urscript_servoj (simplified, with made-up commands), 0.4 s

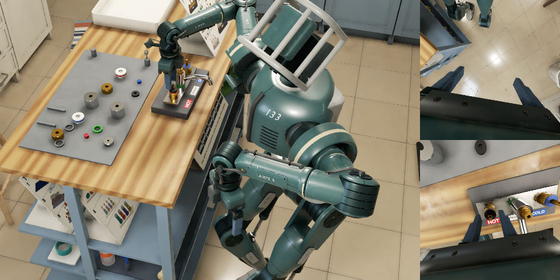R joints 91 117 -90 130 -90 91 54, 225 -469 116, 1 -1 -100, -66 -75 0, 38. L joints -27 127 46 123 125 -83 54, 343 237 257, 0 0 -100, 0 100 0, 110. Torso joints 405. Base. Camera 768 1090 1485, -29 -64 -71, -91 41 0
right: servoj([1.5929, 2.0440, -1.5702, 2.2645, -1.5753, 1.5887, 0.9404])
right: rq_move(167)
left: servoj([-0.4643, 2.2218, 0.7994, 2.1444, 2.1730, -1.4418, 0.9346])
left: rq_move(0)
set_torso([0.405])
set_base([0.000, 0.000, 0.0000])

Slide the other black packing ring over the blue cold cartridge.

right: servoj([1.5706, 1.8725, -1.6291, 1.9652, -1.6025, 1.5106, 0.8139])
right: rq_move(150)
set_base([0.000, 0.000, 0.0001])
